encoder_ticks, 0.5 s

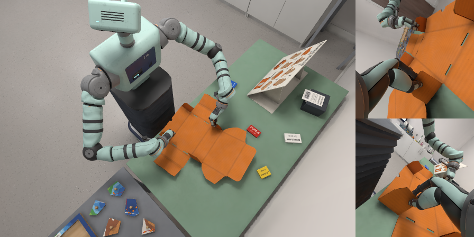R joints 37 53 -44 109 115 -73 -25, 370 -119 65, -14 14 -98, 1 99 14, 0, tips 10 35 104, 18 44 105, 0 47 106. L joints 43 44 -40 93 100 -63 -46, 512 112 70, 31 -13 -94, 4 99 -13, 0, tips 14 -32 104, 18 -42 105, 3 -41 105. Torso joints 268. Base. Camera 704 -328 1143, -31 27 -91, 72 69 -4
2464,2648,1547,3288,3359,1220,1768,0,10,35,104,18,44,105,0,47,106,2534,2547,1588,3108,3189,1335,1526,0,14,-32,104,18,-42,105,3,-41,105,268,0,0,2048

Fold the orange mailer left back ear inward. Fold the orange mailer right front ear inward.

2523,2600,1521,3152,3448,1162,1754,0,17,63,89,16,28,96,4,33,98,2446,2566,1608,3228,3032,1428,1511,0,15,-60,89,16,-23,94,4,-32,99,268,0,0,2048
